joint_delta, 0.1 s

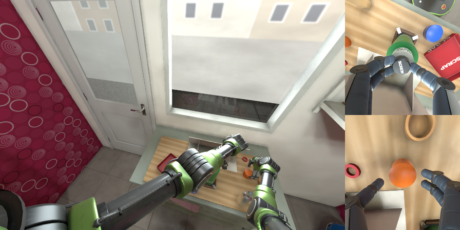R joints 36 25 55 24 -46 142, 575 -541 83, -1 0 -100, -99 16 1, 70, tips 0 -44 145, 12 43 147, -12 43 147. L joints -50 64 12 -22 -107 -35, 517 -235 252, 1 -4 -100, -10 99 -4, 25, tips 0 21 144, 12 -21 145, -12 -21 146. Torso joints 809. Base. Camera 118 2 1003, 75 6 -66, 8 -100 0

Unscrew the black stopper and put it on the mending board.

R500500499500500500501t500499500i500501500m500500500 L502501499504505492485t500491497i500508498m500509498 B500500500
